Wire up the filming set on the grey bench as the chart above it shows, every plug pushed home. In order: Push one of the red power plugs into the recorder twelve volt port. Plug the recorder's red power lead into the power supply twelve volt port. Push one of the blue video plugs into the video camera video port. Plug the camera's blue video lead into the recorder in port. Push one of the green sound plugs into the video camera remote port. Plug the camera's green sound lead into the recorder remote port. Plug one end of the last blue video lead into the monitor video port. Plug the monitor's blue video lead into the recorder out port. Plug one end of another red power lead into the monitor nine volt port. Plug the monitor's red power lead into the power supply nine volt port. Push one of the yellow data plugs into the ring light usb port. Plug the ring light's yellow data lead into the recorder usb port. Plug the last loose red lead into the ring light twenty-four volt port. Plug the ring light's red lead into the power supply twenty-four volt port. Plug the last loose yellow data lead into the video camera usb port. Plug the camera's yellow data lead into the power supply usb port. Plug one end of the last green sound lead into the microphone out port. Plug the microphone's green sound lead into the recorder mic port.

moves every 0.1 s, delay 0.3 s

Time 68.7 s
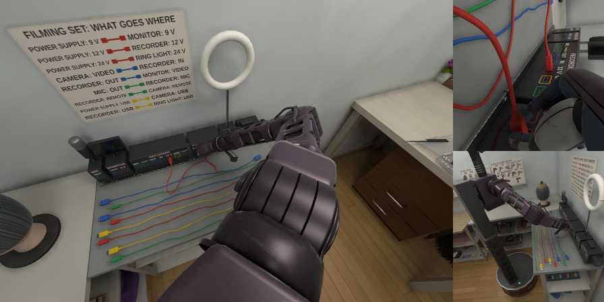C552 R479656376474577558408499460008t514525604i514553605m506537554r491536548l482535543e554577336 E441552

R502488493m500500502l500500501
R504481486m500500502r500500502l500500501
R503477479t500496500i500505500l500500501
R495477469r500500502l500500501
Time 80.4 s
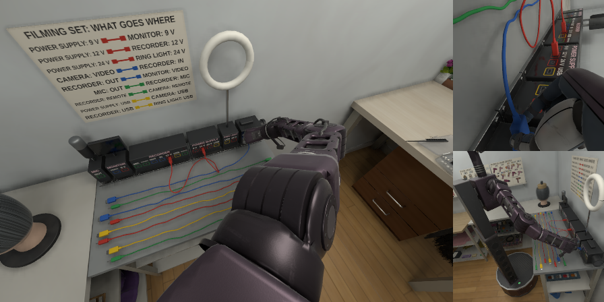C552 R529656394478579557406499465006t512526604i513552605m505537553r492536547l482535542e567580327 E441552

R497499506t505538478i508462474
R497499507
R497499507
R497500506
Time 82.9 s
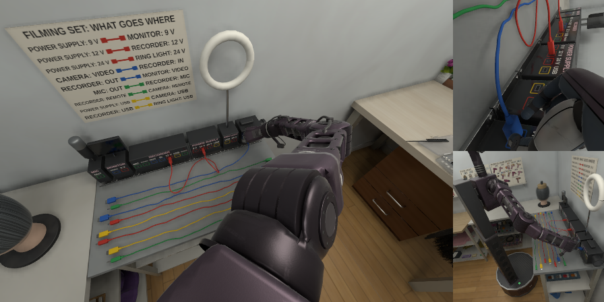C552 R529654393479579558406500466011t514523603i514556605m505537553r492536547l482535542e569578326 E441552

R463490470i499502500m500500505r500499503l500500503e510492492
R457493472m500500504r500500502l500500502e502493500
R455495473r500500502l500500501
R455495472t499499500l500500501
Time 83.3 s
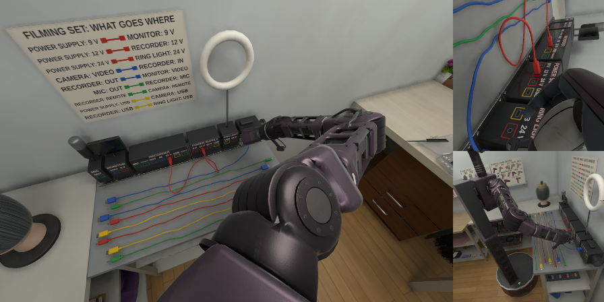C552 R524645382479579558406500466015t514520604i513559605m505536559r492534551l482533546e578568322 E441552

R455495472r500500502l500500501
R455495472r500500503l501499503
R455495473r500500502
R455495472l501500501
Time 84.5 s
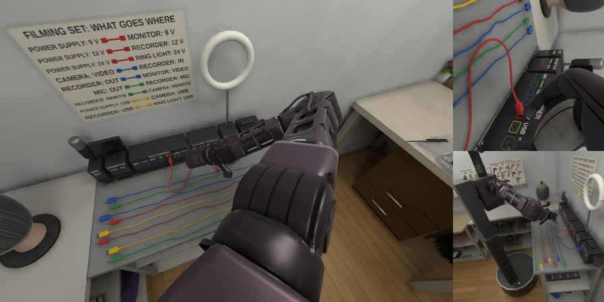C552 R473640349479579558406500466017t513518604i513560605m505536562r492534555l482533550e560566336 E441552

R472496483
R485498490
R495499496
hold
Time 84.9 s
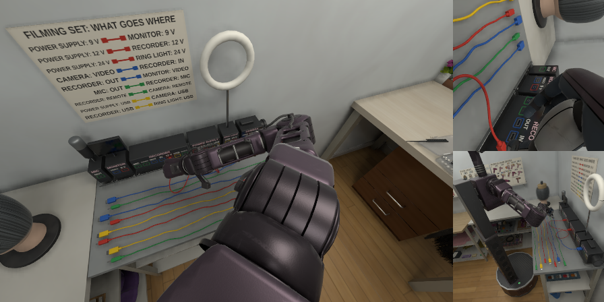C552 R457638339479579558406500466017t513518604i513560605m505536562r492534555l482533550e551582335 E441552

hold
hold
hold
hold
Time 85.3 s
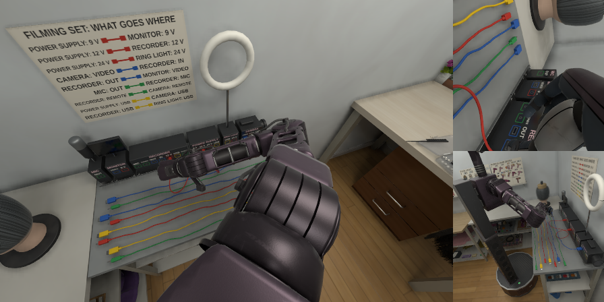C552 R455638337479579558406500466017t513518604i513560605m505536562r492534555l482533550e548585334 E441552

R501500500
hold
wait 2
B500505503
B501516511
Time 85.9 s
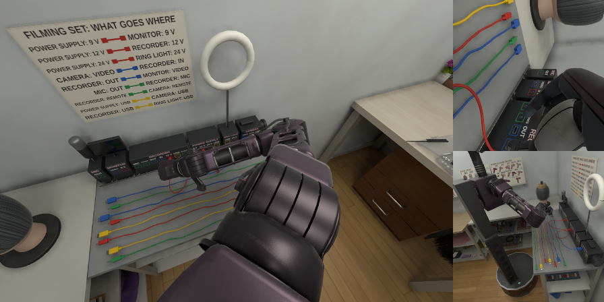C552 R455638337479579558406500466017t513518604i513560605m505536562r492534555l482533550e549585334 E441552

B501531521
B501545529
B500553534
B500556537
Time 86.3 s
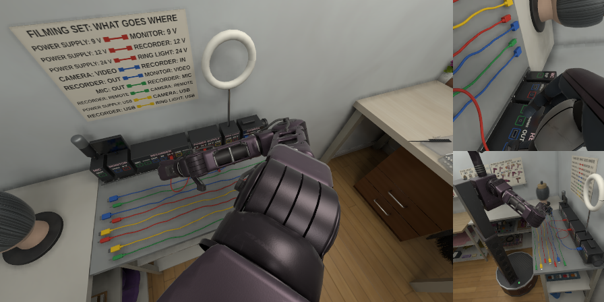C552 R455638337478579557406499466017t513518604i513560605m505536562r492534555l482533550e547585333 E440552

B501553535
B501544529
B500532521
B500517512
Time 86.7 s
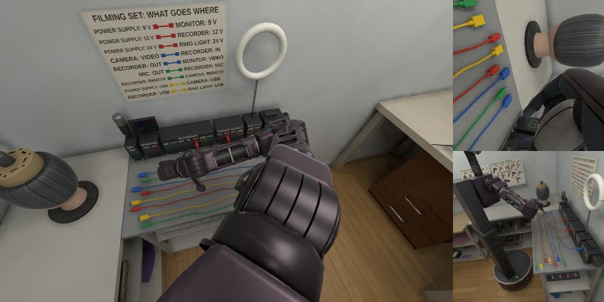C552 R455637337479579558406500466017t513518604i513560605m505536562r492534555l482533550e549585334 E441552

hold
hold
hold
hold
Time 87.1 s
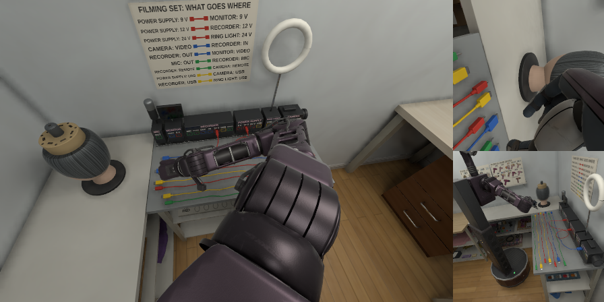C552 R456638338479579558406500466017t513518604i513560605m505536562r492534555l482533550e549585335 E441552

hold
R499499499
R498500503498503501500
R494500509492511505500
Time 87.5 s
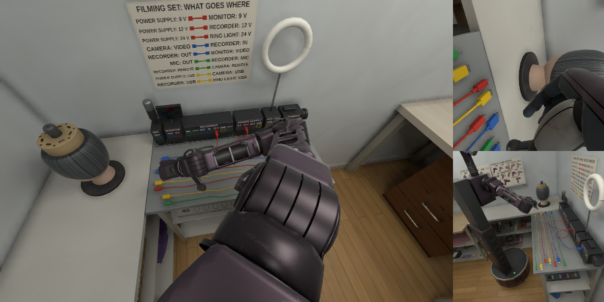C552 R455638337479579558406499466017t513518604i513560605m505536562r492534555l482533550e549585334 E440552

R488499516485520510500
R484499524477529515500
R483499532470537520500e491522488
R485500537465542523500e490523486
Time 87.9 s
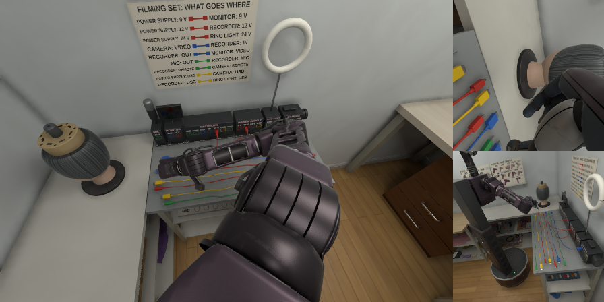C552 R454638339480581555404495472017t513518604i513560605m505536562r492534555l482533550e548586333 E441552

R490502541461545526500e489526482
R497505541460547528500e489527479
R504509539461546528500e490525478
R509512534465542526500e491522479
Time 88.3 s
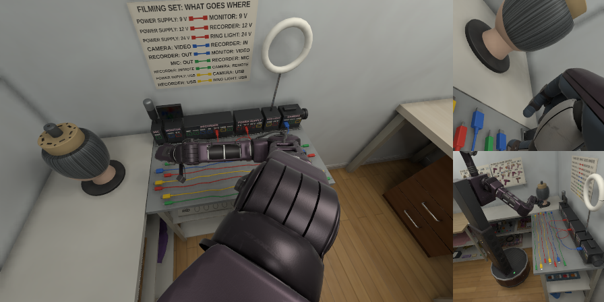C552 R447638351478594527409471529017t513518604i513560605m505536562r492534555l482533550e545595329 E441552

R512513527471535521500e492518482
R512512519478527516500e494513486
R508508511487516509500
R503503504495507504500
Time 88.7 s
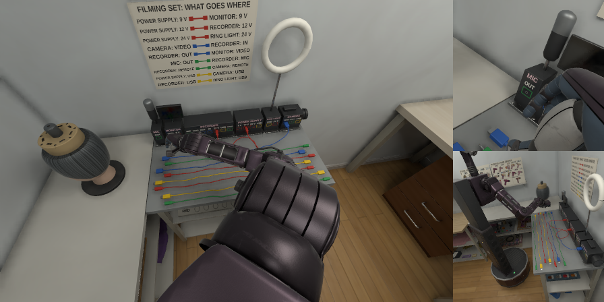C552 R446640365454589498453477585017t513518604i513560605m505536562r492534555l482533550e541605320 E441552

hold
hold
hold
hold
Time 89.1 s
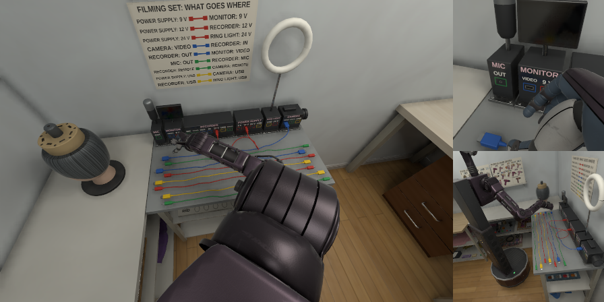C552 R450644372436576493487498599017t513518604i513560605m505536562r492534555l482533550e539608317 E441552

R490510501
R481522504500499500500
R472532506500497500500
R469537507501497500500
R475535505
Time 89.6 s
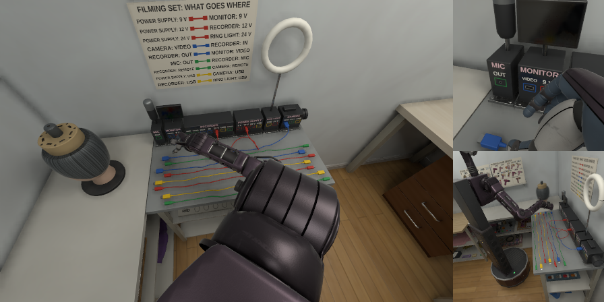C552 R449645372436576493487498599017t513518604i513560605m505536562r492534555l482533550e537609316 E441552

R485531503500499499500
R494523501
R499517500t500504500i500496500
R500509499
